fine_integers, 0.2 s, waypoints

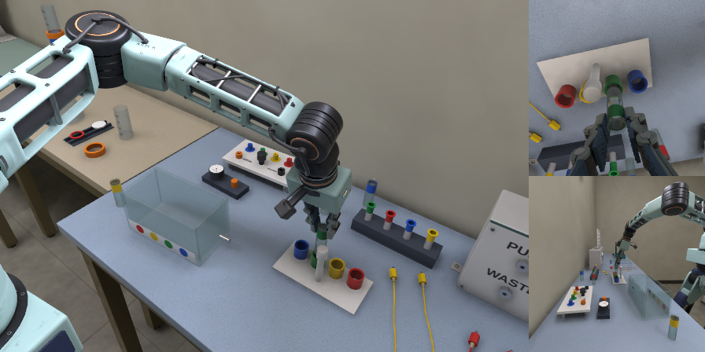R 524 -281 885, 32 -4 -95, 7 100 -1, 22. Base. Camera -23 -432 1443, 70 37 -62, 48 -88 2
52411,-28114,88539,1021,28107,-337,2238,0,0,0

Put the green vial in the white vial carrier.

52425,-28076,87949,1012,28193,-368,1838,0,0,0
